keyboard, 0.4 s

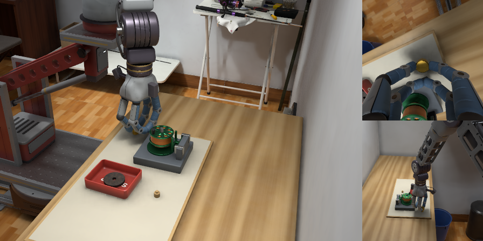R -81 518 841, 0 100 0, 64 0 77, 21, tips 19 -18 146, 18 18 145, -18 8 142, -18 -4 141. Base. Camera 561, 2 51 86, 100 -4 0

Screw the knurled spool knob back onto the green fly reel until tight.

> d19 r63 s18 q13 x14 index 0 0 1 middle 0 -2 -1
